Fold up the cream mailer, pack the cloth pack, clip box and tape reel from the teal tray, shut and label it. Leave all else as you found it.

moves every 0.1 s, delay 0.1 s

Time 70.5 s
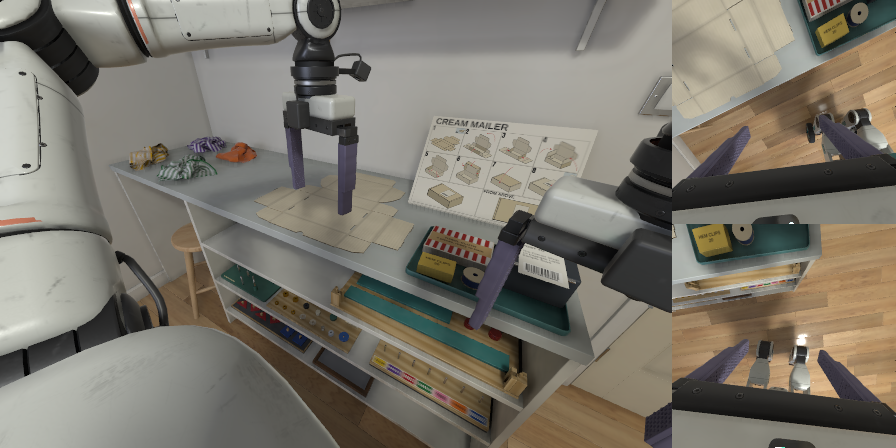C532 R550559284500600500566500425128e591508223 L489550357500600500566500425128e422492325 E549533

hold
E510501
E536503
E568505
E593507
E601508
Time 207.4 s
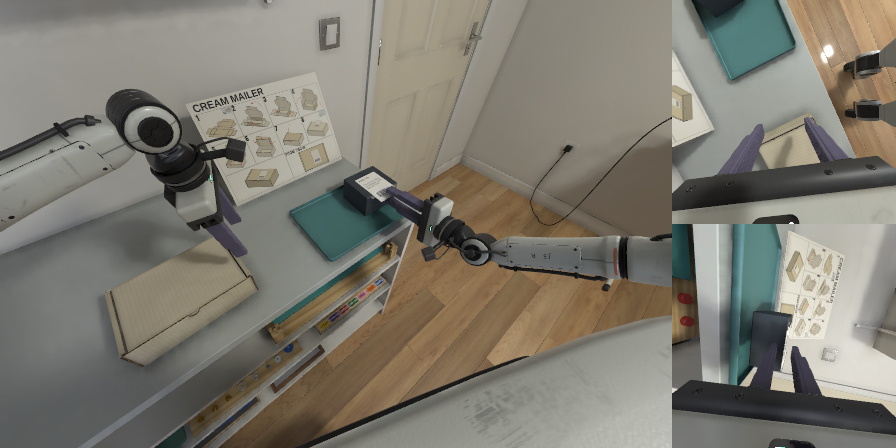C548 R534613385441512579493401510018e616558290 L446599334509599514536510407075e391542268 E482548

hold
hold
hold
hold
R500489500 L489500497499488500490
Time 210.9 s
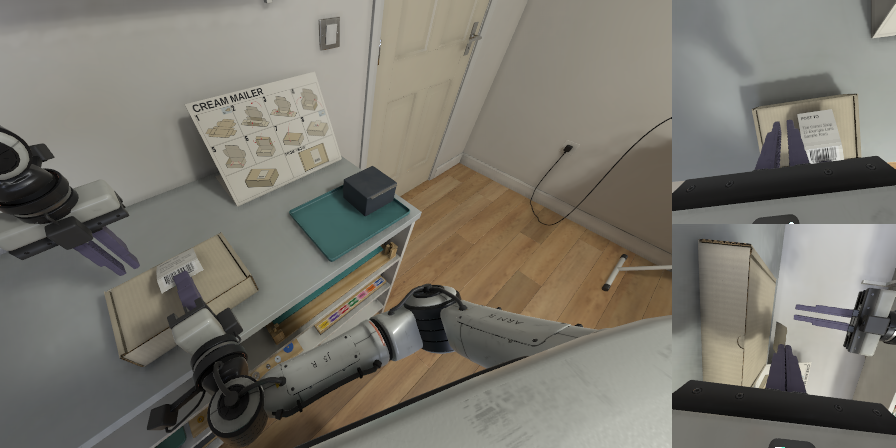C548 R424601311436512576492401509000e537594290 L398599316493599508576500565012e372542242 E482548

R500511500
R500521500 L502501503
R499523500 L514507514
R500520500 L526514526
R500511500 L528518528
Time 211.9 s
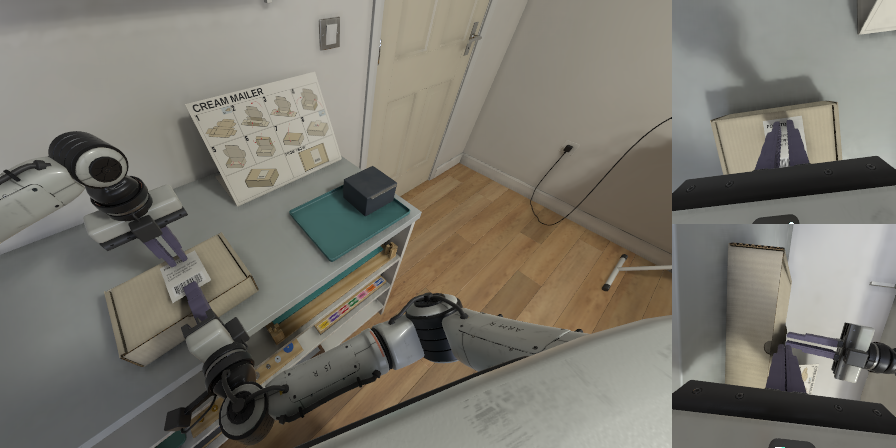C548 R424611312436513575492401510000e538596288 L410613328493599507576501565012e382549256 E482548

L500508500
hold
hold
hold
R500500499500500500510
R500500500500500500508
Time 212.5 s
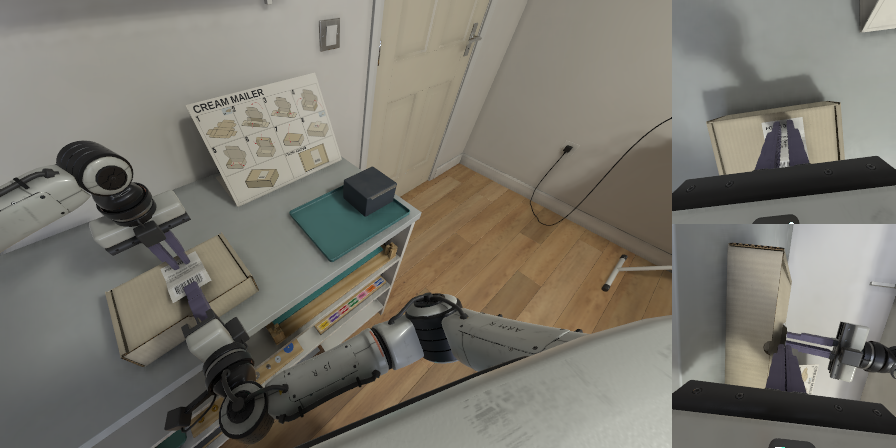C548 R424611312436513575492401510000e537596288 L410615328493599508576500565012e382549256 E482548

hold
hold
hold
R500500500
R500500500500500500506
hold
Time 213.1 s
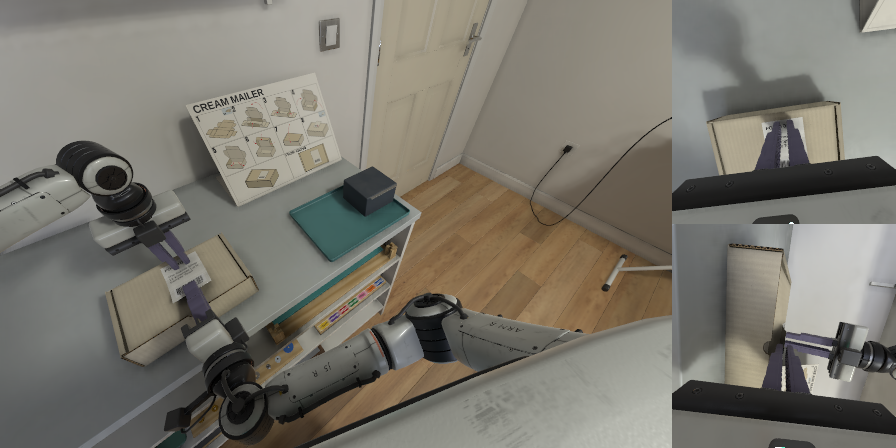C548 R424611312435513575492401510007e537596288 L410615328493599508576500565012e382549256 E482548

hold
hold
R502500499
R510498490
R519495484500500500510 L500505500
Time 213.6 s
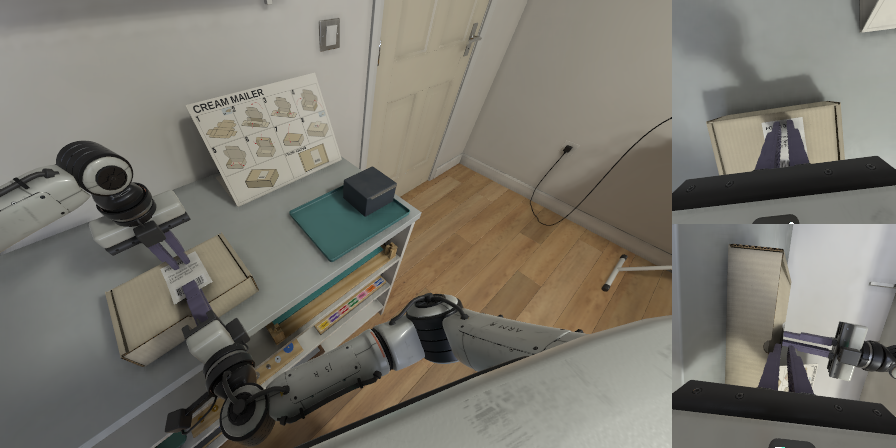C548 R425611311436512575492401509013e538597288 L410615328493599508576500565012e382549256 E482548

R530491494499500499500e524501508 L500498500
R538486508497500498509e533495517 L502491498
R542482517497500497500e538491519 L512490487
R543480519497501497509e540487519 L520497475
R542480520497501497500 L515509481
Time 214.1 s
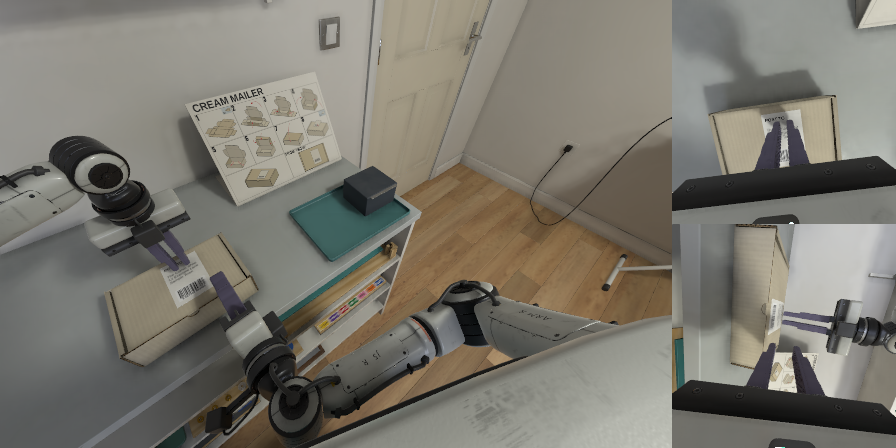C548 R444604312436518574488402513040e553595293 L414612324493599508576500565012e381548254 E482548

R542481521497500497510 L505516494
R542482521497500497500 L500512499
R539482519497501498500e539478512 L500507500
R523489512
R507496505
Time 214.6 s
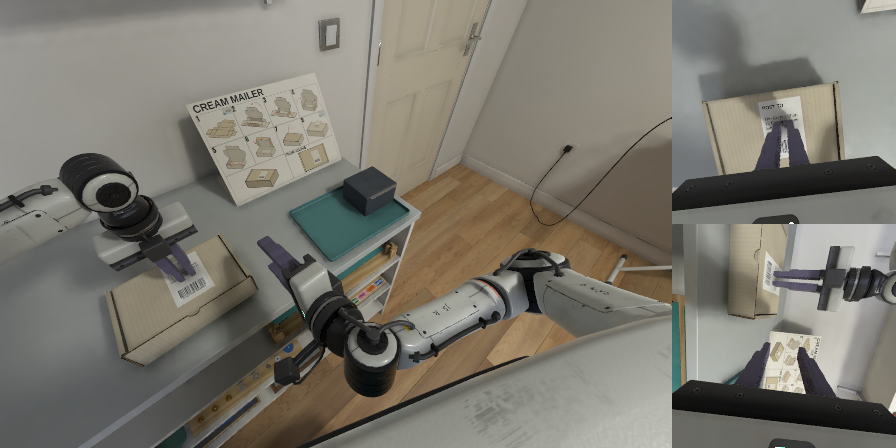C548 R466593322437525573483403519051e576585302 L416615321493599508576500565012e380550253 E482548

hold
L500505500
L500498500
L502490498
L511489487
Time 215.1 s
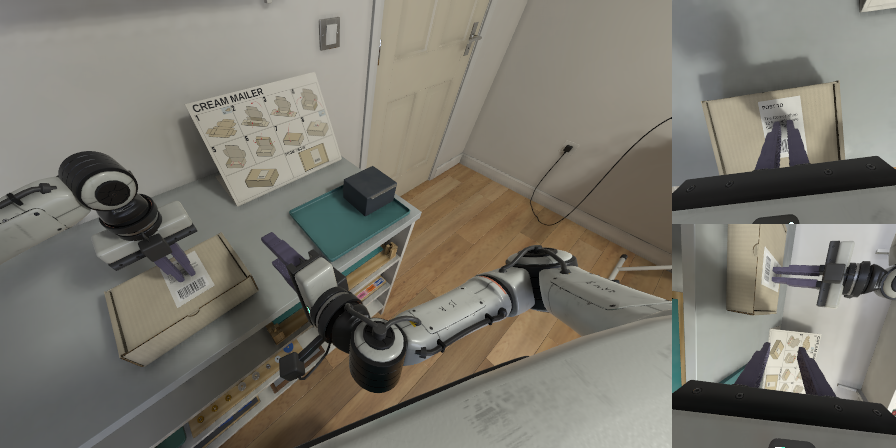C548 R467593322437526574483403520051e578584302 L416614321493599508576500565012e380550252 E482548

L520497476
L515509481
L505516494
L500513500
hold
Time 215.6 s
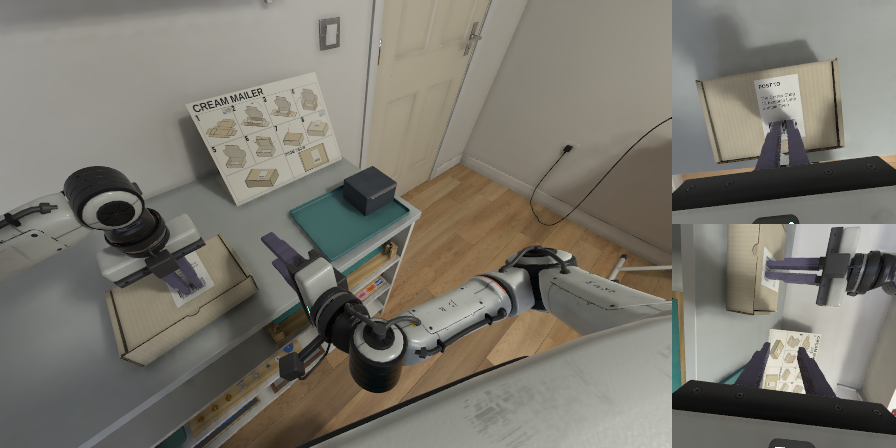C548 R467593322437525574484403519051e578584302 L422615314493599508576500565012e379552251 E482548

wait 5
R500501502
hold
hold
hold
L498486496500500500503e496490498
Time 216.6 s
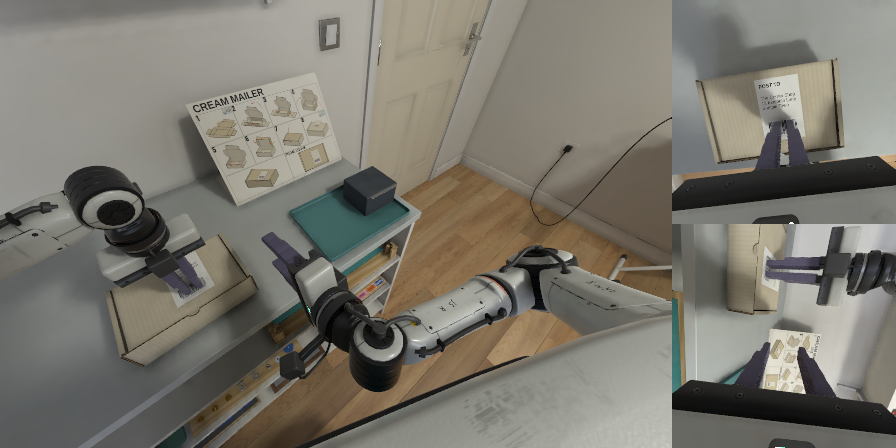C548 R467593323437525574484403519051e578584302 L422615314493599508576500565012e379552251 E482548

L494466491500500500514
L487461480
L480469467500500500525
L476474462
L476475462499500500512
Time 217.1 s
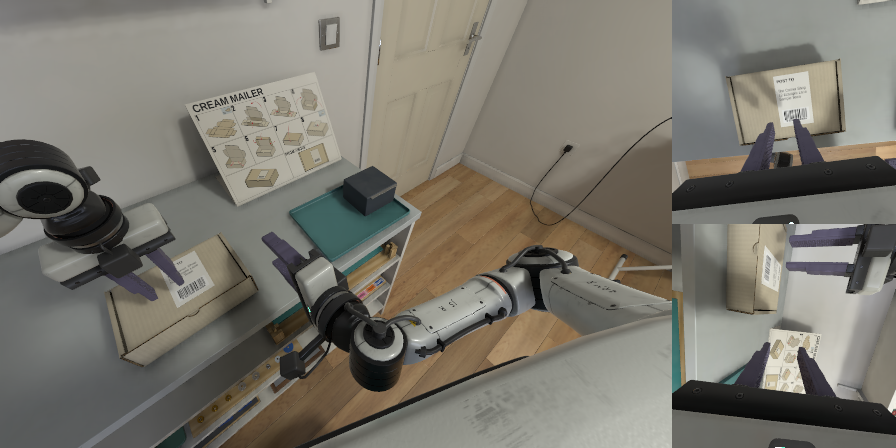C548 R467593323437525574484403519051e578584302 L417601305493599509576500565037e373545243 E482548

L477475462
L477475461499500500511
L476475461
L477477464
L486486478
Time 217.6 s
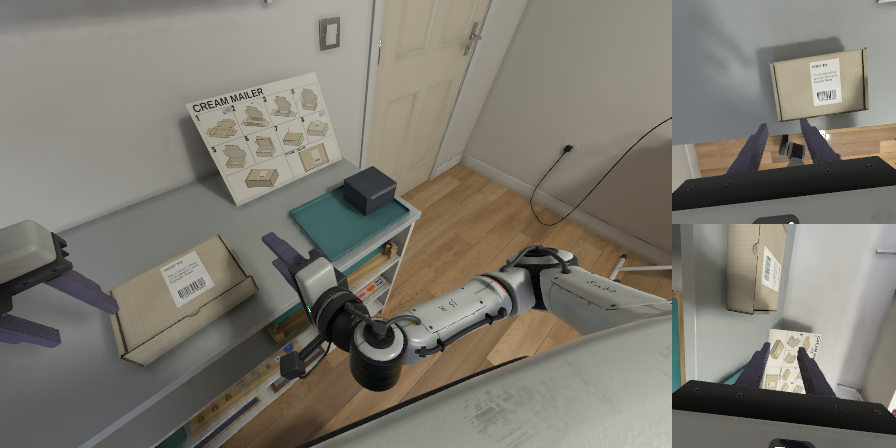C548 R467593323437525574484403519051e578584302 L404587284493599509576500565060e365538219 E482548

L496495492
hold
hold
hold
hold
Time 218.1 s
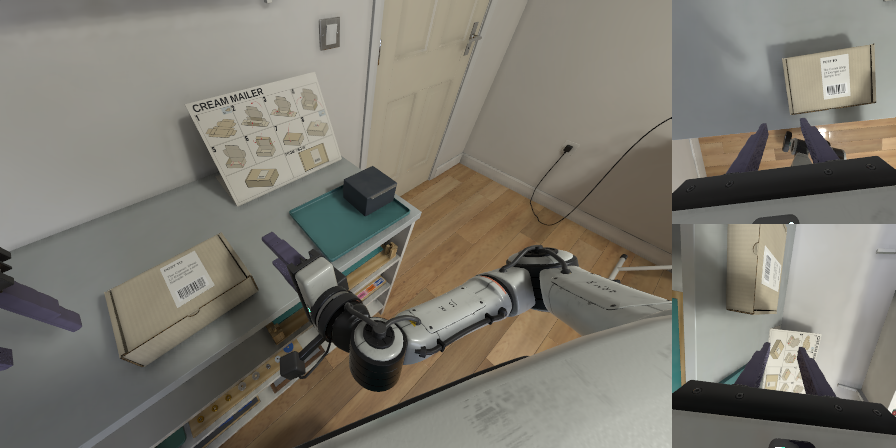C548 R467593323437525574484403519051e578584302 L401584278493599508576500565060e364536212 E482548

hold
hold
hold
hold
hold
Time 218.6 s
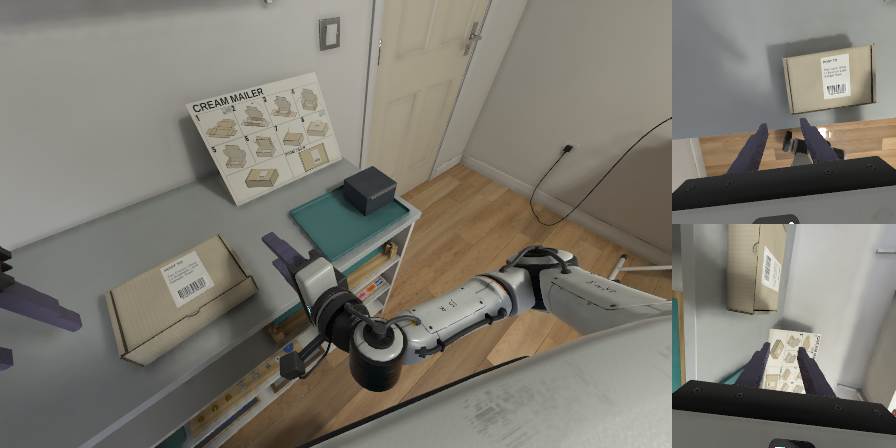C548 R467593323437525574484403519051e578584302 L401584278493599508576500565060e364536213 E482548

hold
hold
hold
hold
hold
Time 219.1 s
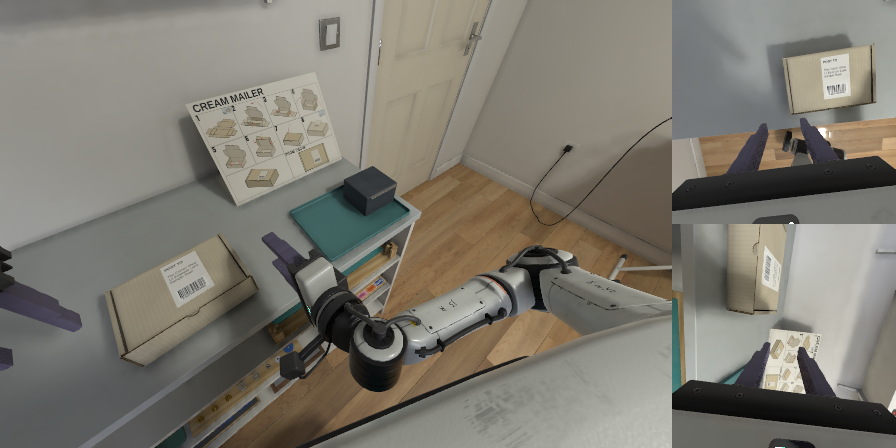C548 R467593323437525574484403519051e578584302 L401584278493599508576500565060e364536213 E482548

done
